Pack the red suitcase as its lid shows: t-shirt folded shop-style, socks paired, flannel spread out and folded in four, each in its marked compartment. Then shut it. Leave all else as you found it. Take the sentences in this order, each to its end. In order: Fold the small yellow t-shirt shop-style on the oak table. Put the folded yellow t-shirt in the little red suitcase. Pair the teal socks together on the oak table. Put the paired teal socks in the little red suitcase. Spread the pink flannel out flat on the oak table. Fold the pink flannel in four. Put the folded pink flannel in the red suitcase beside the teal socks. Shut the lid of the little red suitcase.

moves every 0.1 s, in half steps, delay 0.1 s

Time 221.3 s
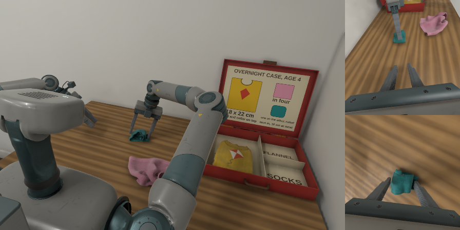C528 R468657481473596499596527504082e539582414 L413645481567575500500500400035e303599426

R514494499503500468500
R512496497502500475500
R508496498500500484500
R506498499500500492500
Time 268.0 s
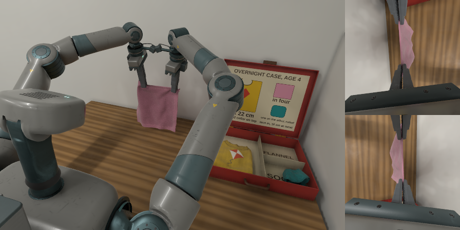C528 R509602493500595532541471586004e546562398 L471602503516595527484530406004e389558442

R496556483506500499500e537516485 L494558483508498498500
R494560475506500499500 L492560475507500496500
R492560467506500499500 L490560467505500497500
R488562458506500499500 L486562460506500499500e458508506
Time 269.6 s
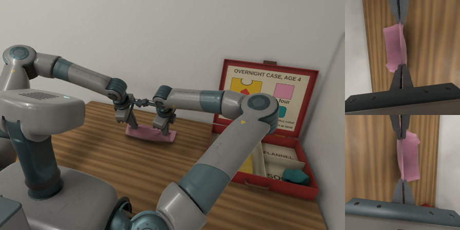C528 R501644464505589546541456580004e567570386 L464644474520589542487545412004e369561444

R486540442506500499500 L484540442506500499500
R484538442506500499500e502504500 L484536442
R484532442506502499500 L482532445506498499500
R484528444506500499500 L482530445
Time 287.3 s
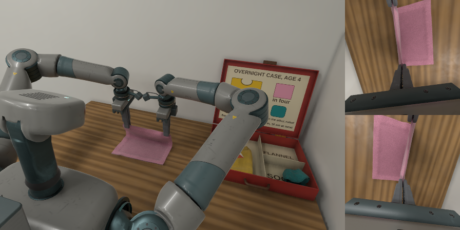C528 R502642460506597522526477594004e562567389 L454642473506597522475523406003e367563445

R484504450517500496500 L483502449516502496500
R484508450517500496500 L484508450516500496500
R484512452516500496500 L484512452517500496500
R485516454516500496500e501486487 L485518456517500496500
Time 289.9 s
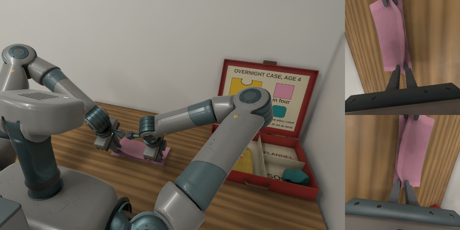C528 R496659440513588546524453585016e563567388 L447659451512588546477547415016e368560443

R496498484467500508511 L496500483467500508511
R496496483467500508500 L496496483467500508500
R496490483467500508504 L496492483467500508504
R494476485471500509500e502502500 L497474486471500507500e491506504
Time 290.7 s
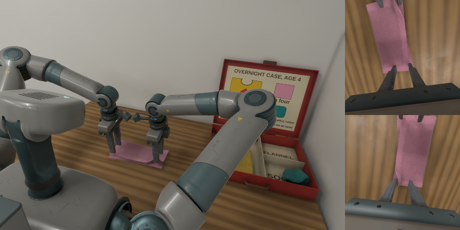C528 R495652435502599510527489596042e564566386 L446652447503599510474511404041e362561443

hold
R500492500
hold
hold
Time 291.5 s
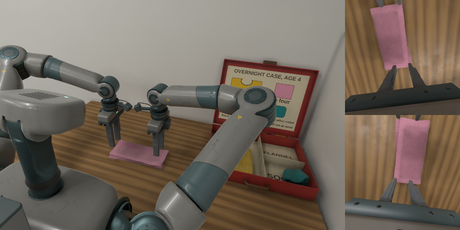C528 R495646436502600506533494594042e563564386 L445646448503600506474506404041e360561442

R491462515502536500500 L470460513496500491500
R491462515502536500500 L469456516496500491500
R487464515501536498500 L465456517496500491500e447506484
R485464514501538498500 L461456518496500493500
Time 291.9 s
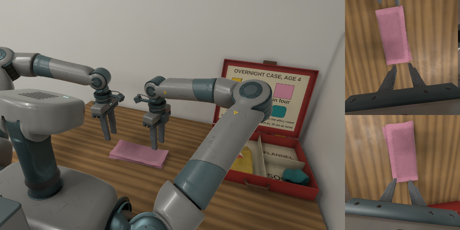C528 R493640439504600506553493585042e559560386 L440639450509600503474505404041e350563441

R479468515501538498500e459470508 L457460519496500493500
R477474514501536498500e457472509 L453462520496500493500
R469478516501536498500e452472514 L451470518496500491500
R463478515501536498500 L447474519496500491500
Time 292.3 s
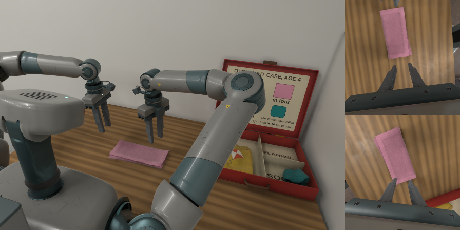C528 R490634442507600505572491569042e550553387 L432632454514599500474504404041e338565437

R455478517502536500500 L445478520496500491500
R450480516502536500500 L443480520496500493500
R449484517502536500500 L443480520496500493500
R447486517501536498500 L441482519496500493500e450526479
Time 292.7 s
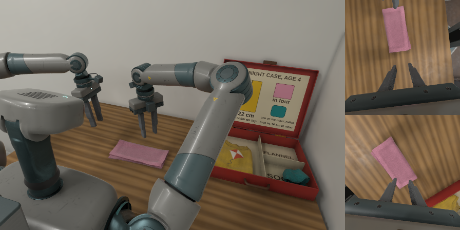C528 R483631445509600504584490553042e543550390 L424628458519598498474503403041e330569434

R447490517501536498500 L439482519496500493500e449526477
R447492517501536498500 L437484520496502493500e452528479
R451494518502538500500 L437486520496502493500e454530480
R455498517502536500500 L439488521496500491500e456530480
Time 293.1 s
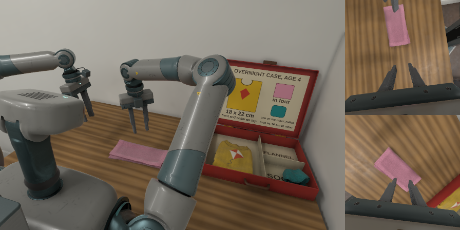C528 R472629449511599502594489531042e528547395 L411625462525597495474502404041e318575430

R459502516502536500500 L441488519496500491500
R461506516501536498500 L442488516496500493500
R463510515501536498500 L442492514496500493500
R465512515502536500500 L444494516496500493500
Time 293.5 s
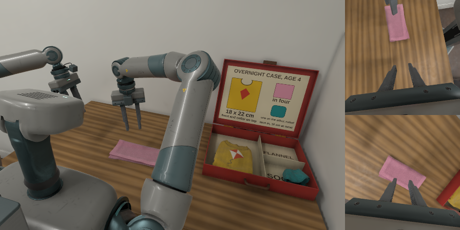C528 R465629452512599500599488512042e521546397 L402624465530595492474500404041e312579427

R468514514502536500500 L446496515
R472514511502538500500e452504514 L452494514
R476512510502538500500e453502511 L457496510
R478510510502534500500 L463496507
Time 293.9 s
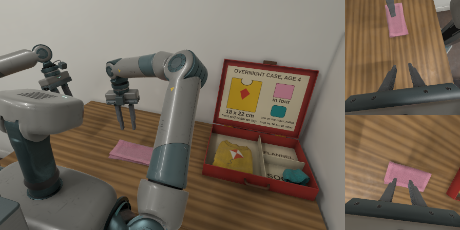C528 R459632455513599498599487489042e512547400 L392623468533594490474499404041e307584424

R485506506502524500500 L474496504
R494504501
hold
hold
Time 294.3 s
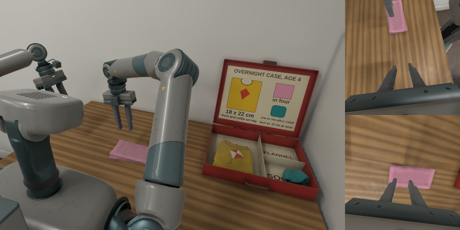C528 R456634456513599496595486473042e507547400 L387623470533594490474499404041e305586422

hold
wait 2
L503498497
hold
hold
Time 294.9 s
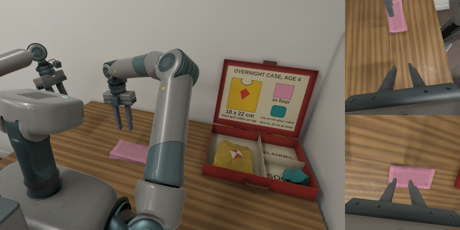C528 R456634456513599497595487473042e507547400 L387623470533594491474499404041e305586422

hold
R493506496
R483514496
R472524495
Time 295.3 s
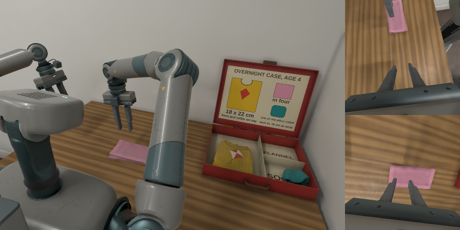C528 R456634456513599497595487473042e507547401 L387623470533594491474499404041e305586422

R468528496
R466532496500500502500
R466536496
R470540497
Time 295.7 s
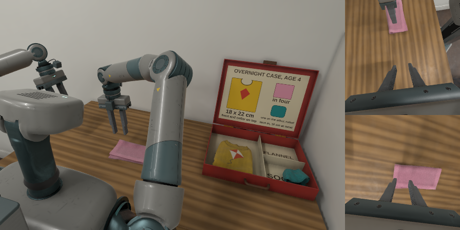C528 R450640456513599497595487473042e503549403 L387623470533594491474499404041e305586422

R472544496
R479546497
R484546496
R493546498
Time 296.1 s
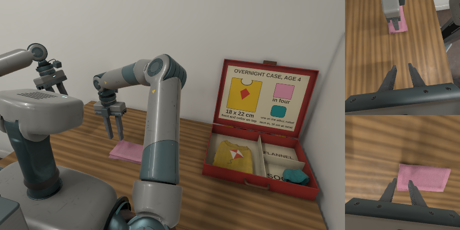C528 R445648455513599496595487473042e499552406 L387623470533594491474499404041e305586422

R497548497
R500546498
R501542498
R501538498
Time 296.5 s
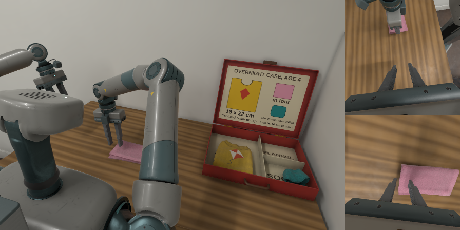C528 R444656455512599497595487473042e498556409 L387623470533594491474499404041e305586422

R501530498
R501520498
R501508498500500500495
R503502497
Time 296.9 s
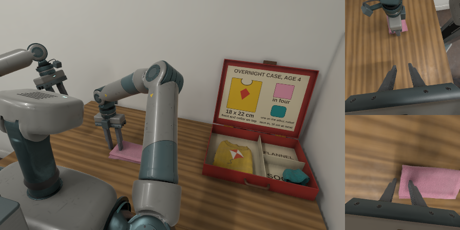C528 R444661455513599497595487473037e497558411 L387623470533594491474500404041e305586422

R505500497500500498496
R505500497
R507500496499500496496
R507500496499500496500
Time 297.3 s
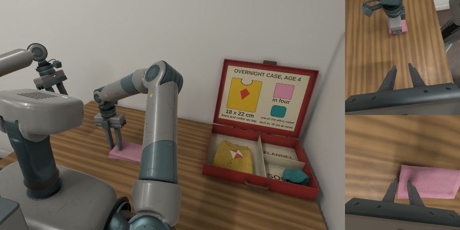C528 R445661455514599496595486473030e497558411 L387623470533594491474500404041e305586422

R507500496499500496493
R507500496499500494500
R507500496499500494495
R507500496498500492500
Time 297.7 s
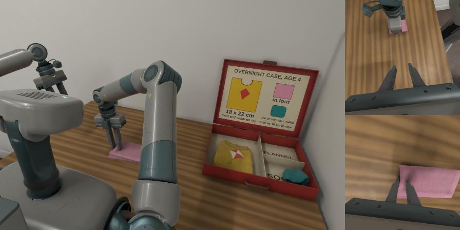C528 R446661455517598495595482473020e495558411 L387623470533594491474499404041e305586422

R509500496498500492494e492512508
R507500496498500492500e493518512
R509500496498500490492e493522514
R509500496497500486492e483526516
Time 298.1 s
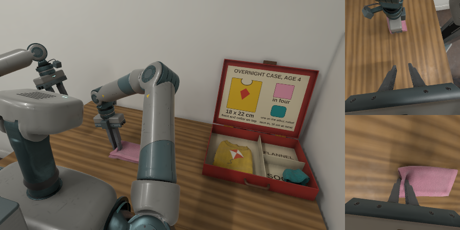C528 R447661455522597494594478473009e494560412 L387623470533594491474500404041e305586422

R511502493494500483500e475528516
Re479522513
R505502497498500492500
hold
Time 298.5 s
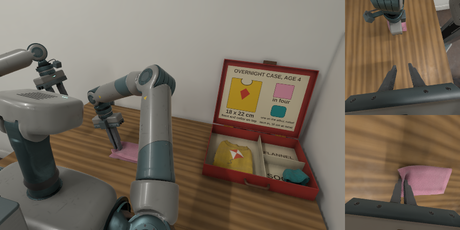C528 R448661454529595492592470474009e492562413 L387623470533594491474499404041e305586422

hold
R503502497
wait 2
R507486496501498506500
R513470495502498510500
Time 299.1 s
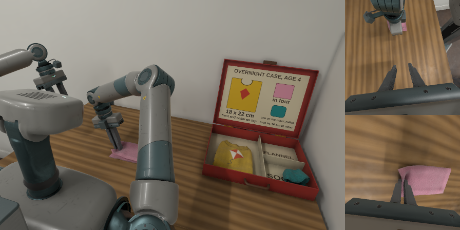C528 R448661454529595492592470474008e492562413 L387623470533594491474500404041e305586422

R519458493504500516500
R523454492504500516500
R527452491504500517500
R531454490504500516500
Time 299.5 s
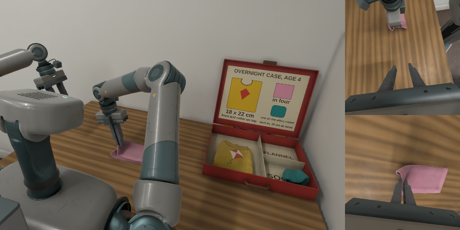C528 R452653453520598495594479474007e502557409 L387623470533594491474499404041e305586422

R536456489504500516500 L501498498
R536460489504500516500
R527472491
hold
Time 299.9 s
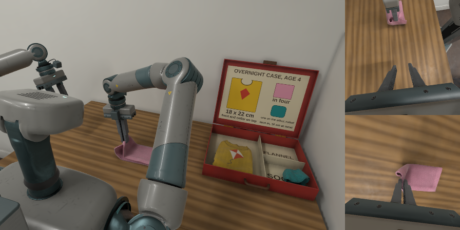C528 R457647452512599497596488473007e512554406 L387623470533594491474499404041e305586422

hold
hold
hold
hold
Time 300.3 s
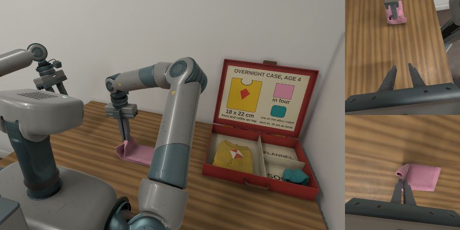C528 R458646452511599497596488473007e515553405 L387623470533594490474499404041e305586422

hold
hold
hold
R501498498
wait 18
R517488494501500506500
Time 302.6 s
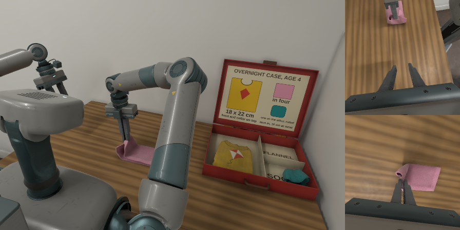C528 R458646452511599497596488473007e515553405 L387623470533594491474499404041e305586422

R533478490503500512500
R546470487504500516500
R552472485504500517500
R552476485504500516500
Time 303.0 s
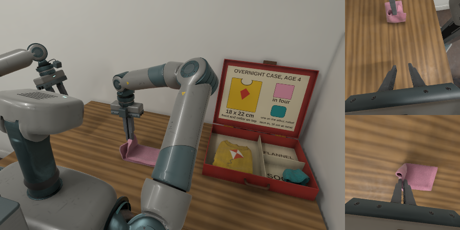C528 R463643451505600498596495473007e523552402 L387623470533594490474499404041e305586422

R552480485504500516500
R552486485504500516500
R554492485504500516500
R552496485504500516500
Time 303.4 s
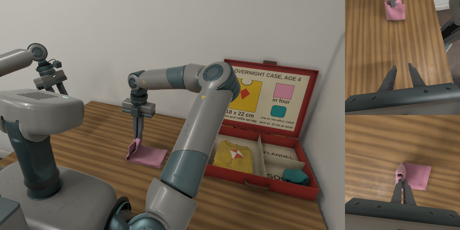C528 R472640448495600501596505473006e537552395 L387623470533594491474499404041e305586422

R552500485504502516500
R550506486504502516500e572522466
R548510486504500516500
R546516487504500516500
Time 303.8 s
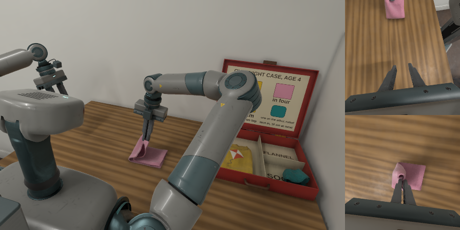C528 R481641446486599504595515473006e551556389 L387623470533594490474499404041e305586422

R542520488504500516500
R539524490506500515500
R534526489506500515500
R531530490504500516500
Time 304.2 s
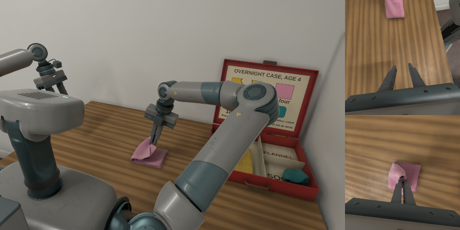C528 R488644445476597506593524474006e563561383 L387623470533594491474499404041e305586422

R527532491504500516500
R523536492504500517500
R517536494506500515500
R511524495503500512500
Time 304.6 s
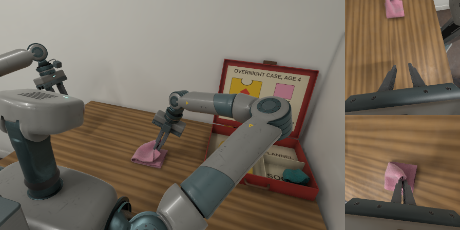C528 R493650444467594509590534475006e573569379 L387623470533594491474499404041e305586422

hold
R501502498500500502495
hold
hold
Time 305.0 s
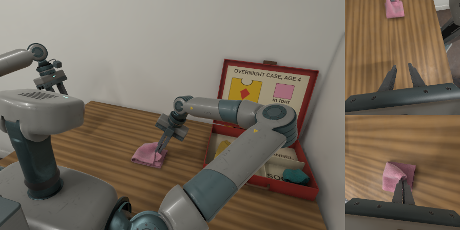C528 R493653443463593510589538475003e577573377 L387623470533594491474499404041e305586422

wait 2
R508506498498500490500
R514514497495500481500
R512520497493500473500
R506520499492500469500e438458542
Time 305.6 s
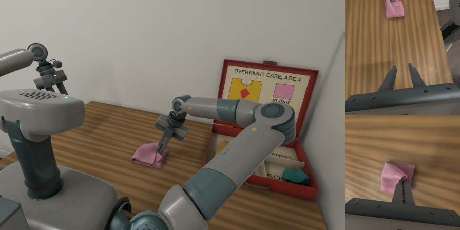C528 R495655443470595508591531474003e573571380 L387623470533594491474499404041e305586422

R501518498491500465500
R501514498491500465500
R501512498492500467500
R501508498493500471510
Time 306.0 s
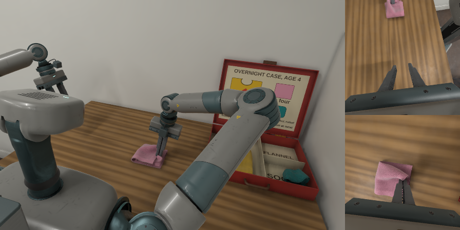C528 R495658443487599503595514473003e563564386 L387623470533594491474499404041e305586422

R505504497494500477509
R509502496496500483509
R513500495497500488500
R515498494498500490516
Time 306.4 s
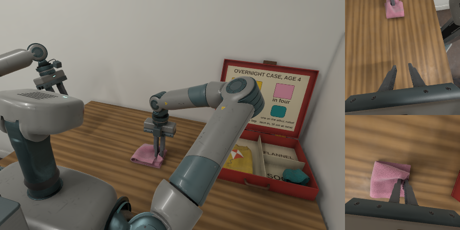C528 R496659443503600499596497473022e553560391 L387623470533594491474500404041e305586422

R515498494498500490500
R515498494498500492511
R517500494498500492500
R517500494
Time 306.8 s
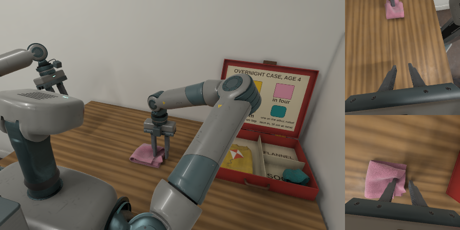C528 R498658442508600498596492473045e552558391 L387623470533594491474499404041e305586422

R513500495499500496500
hold
hold
hold
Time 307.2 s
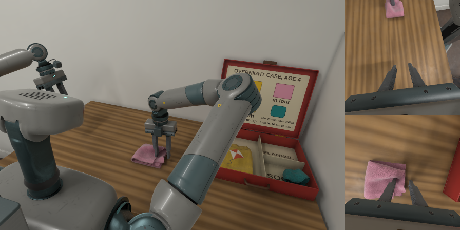C528 R500658442510599497596490473045e552558391 L387623470533594491474499404041e305586422

R503496497
R505492497
R505488497
R505484497
R505478497
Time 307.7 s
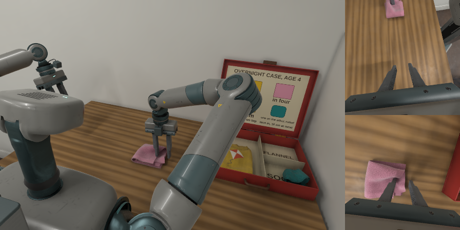C528 R500657442510599497596490473044e552558390 L387623470533594491474499404041e305586422

R505470497
R505464497
R505462495
R501460496500500498500e489482490
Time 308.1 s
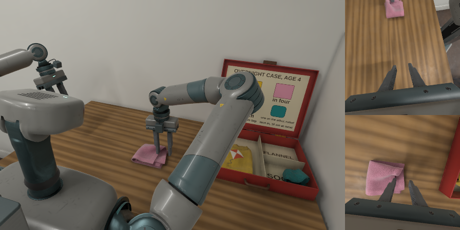C528 R501653442510599497596490473044e552556388 L387623470533594491474499404041e305586422

R498458499499500496503e481480497
R492454502499500494500e471476501
R486454501499500494500
R480458503499500494500
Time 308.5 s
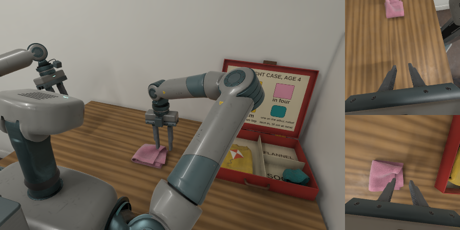C528 R500646442512599497595488473047e550552387 L387623470533594491474499404041e305586422

R472464505499500494500
R462472505498500492500
R454476507498500492503
R446480507498500492500
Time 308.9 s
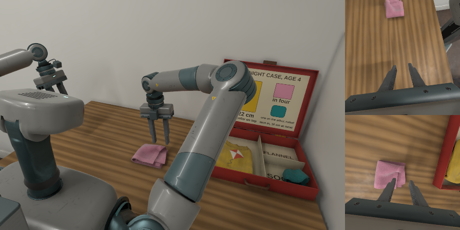C528 R496639443516599496595484473047e544549388 L387623470533594491474499404041e305586422

R444484508499500494500
R446490505
R451494504
R467498502
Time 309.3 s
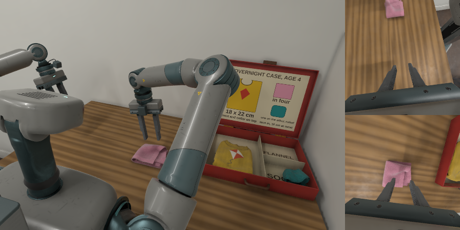C528 R485636444520598494594479473050e532547393 L387623470533594491474499404041e305586422

R486498501500500500500
R498500499
hold
hold
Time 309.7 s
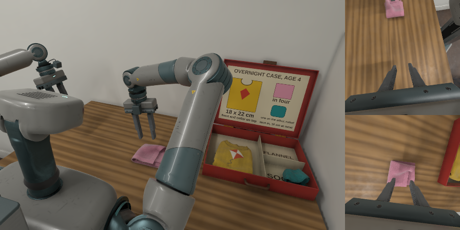C528 R482636445520598494594479473050e530547394 L387623470533594491474499404041e305585422

R508504492501490506503
R517508484501482512507
R525516477502474518500
R528520472501474520504
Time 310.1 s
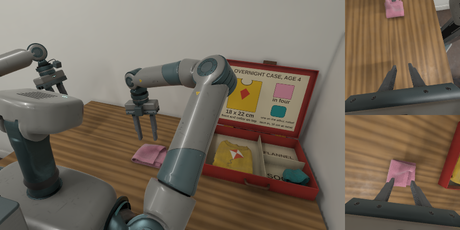C528 R483637444516599496596483480057e533548393 L387623470533594490474499404041e305586422

R526524473500472518500e575528478
R526528473500472518503e571532478
R523532476500472518500
R521534478502474518503
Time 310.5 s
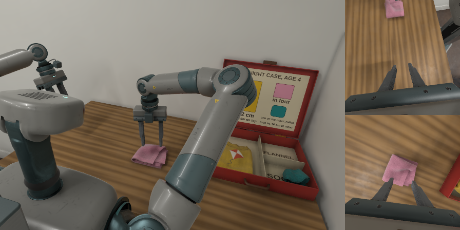C528 R488643439504600498600496499064e550554388 L387623470533594491474499404041e305586422

R517536484502476518500
R511538487501478514500
R506540492500486510500
R503540495
